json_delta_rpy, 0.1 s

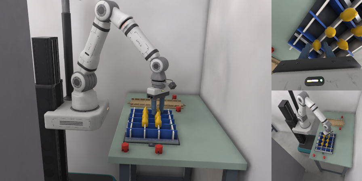R 472 -192 65, 1 0 -100, -67 -74 -1, 44. Camera 423 -1237 458, -6 96 -27, 100 6 2

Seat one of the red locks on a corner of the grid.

{"arm": {"position": {"x": -1.1, "y": -2.7, "z": 13.0}}}
